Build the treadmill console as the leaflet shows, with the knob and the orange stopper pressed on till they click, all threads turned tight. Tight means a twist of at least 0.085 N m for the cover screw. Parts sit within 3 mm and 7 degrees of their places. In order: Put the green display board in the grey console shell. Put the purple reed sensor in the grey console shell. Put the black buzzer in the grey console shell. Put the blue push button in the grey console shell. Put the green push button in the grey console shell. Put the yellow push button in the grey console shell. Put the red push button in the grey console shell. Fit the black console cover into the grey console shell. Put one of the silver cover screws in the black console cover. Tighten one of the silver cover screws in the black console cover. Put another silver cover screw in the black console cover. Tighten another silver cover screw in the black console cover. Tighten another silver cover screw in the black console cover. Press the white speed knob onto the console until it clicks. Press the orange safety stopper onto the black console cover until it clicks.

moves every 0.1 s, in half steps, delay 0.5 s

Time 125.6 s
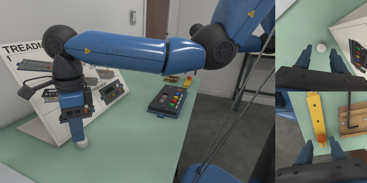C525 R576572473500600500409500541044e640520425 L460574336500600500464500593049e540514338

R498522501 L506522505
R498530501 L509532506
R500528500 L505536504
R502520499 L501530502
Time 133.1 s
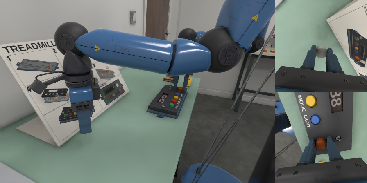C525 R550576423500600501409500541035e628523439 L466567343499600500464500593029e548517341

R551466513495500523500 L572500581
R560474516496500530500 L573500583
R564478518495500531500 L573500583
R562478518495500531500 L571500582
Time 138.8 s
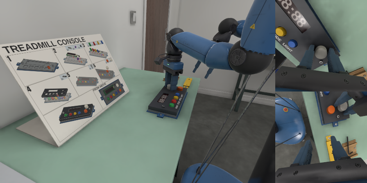C525 R576561437462593499415466541065e678504439 L539576427500600500464500593039e572522354

L527456444512500499531
L538470419517500500500
L543482406522500499500
L545488402523500498500
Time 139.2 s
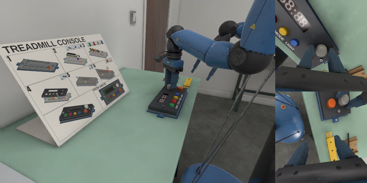C525 R576564438462593500415466541070e678504437 L540569426500600501464499593039e572522354

L544490403522500499500
L544490403523500501500
L544490407522500499500
R500500500 L541490417519500499500
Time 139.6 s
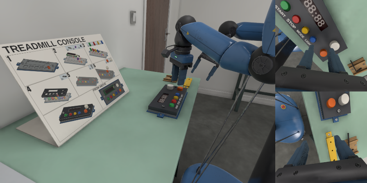C525 R576564438462593500415466541070e678504437 L548563408500599515464486592052e582523333

L532496431516500501500
L519514457510500500500
L508526484
L500520497
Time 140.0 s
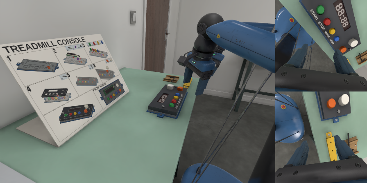C525 R576564438462593500415466541070e678504437 L557561387501595532464471589070e602514307

hold
hold
hold
L502500499
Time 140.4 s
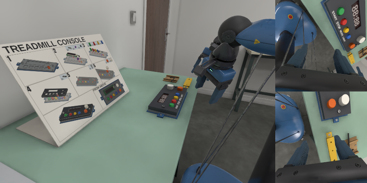C525 R576564438462593500416466541070e678504437 L561564379501593538464465587070e618505302

hold
hold
hold
hold
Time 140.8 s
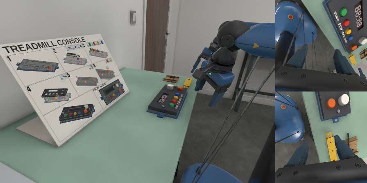C525 R576564438462593500415466541070e678504438 L561564379501593537464465587070e618505302

hold
hold
hold
hold
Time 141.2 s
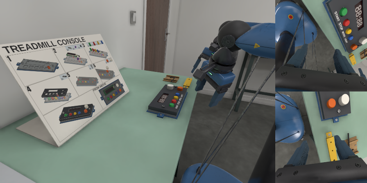C525 R576564438462593500416466541070e678504437 L561564379501593537464465587070e618505302

hold
hold
hold
hold
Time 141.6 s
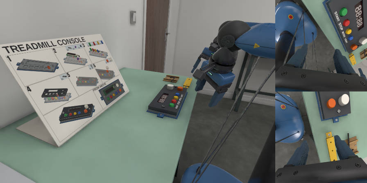C525 R576564438462593500416466541070e678504437 L561564379501593537464465587070e618505302

hold
hold
hold
hold
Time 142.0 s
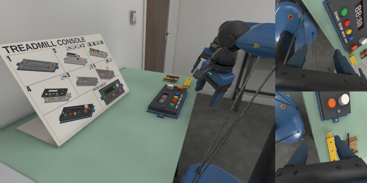C525 R576564438462593500415466541070e678504437 L561564379501593537464465587070e618505302

done
